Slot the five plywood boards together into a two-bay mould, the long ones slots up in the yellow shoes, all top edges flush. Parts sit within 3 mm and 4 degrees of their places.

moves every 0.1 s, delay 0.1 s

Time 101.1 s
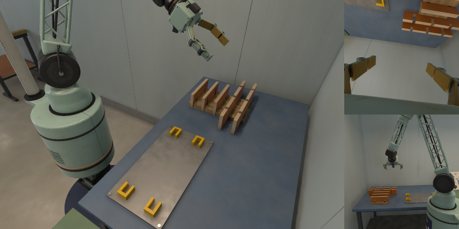C539 R549579461570558458551500586176e433431465

hold
R500498500
R500494500e500494500
R500488500e501487501
R500482500e501480501
R500477500e498478499
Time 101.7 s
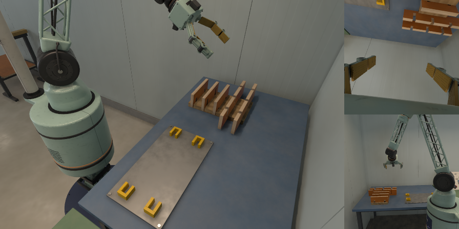C539 R549575461570558458551500586176e433428465

R500473500e495476497
R500473500e496477498
R500476500e499477499
R500478500e501478501
R500479500e501478501
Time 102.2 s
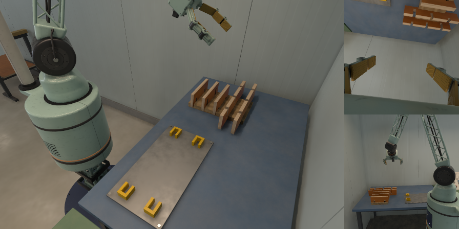C539 R549562461570558458551500586176e432416464

R500478500e500478500
R500478500e500478500
R500478500e500478500
R500479500e501478501
R500478500e501478501
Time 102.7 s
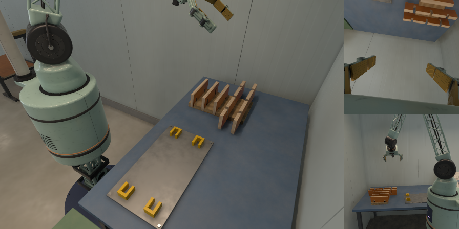C539 R549551461570558458551500586176e432405464

R500478500e501478501
R500478500e500478500
R500479500e500479500
R500480500e501480501
R500484500e505481503
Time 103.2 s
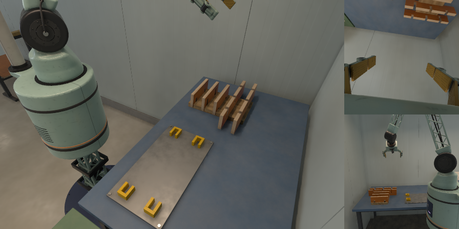C539 R549540461570558458551500586176e432394464

R500490500e506486504
hold
hold
hold
hold
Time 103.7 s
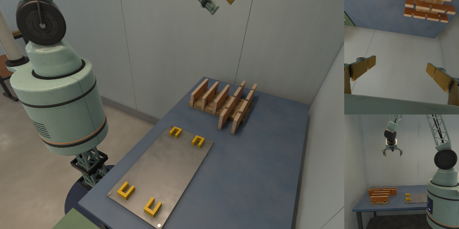C539 R549536461570558458551500586176e434388465

hold
B499500500
R500500500 B494500500
B486500500
B477500500
B469501500
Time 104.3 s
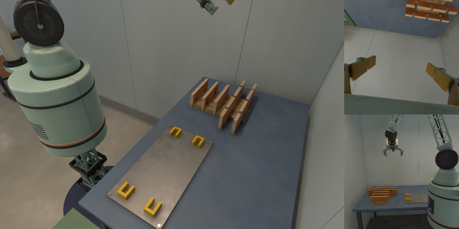C539 R547536458570558458552500586176e432388463

B462501500
B455500500
B448500501
B443501501
B438501500
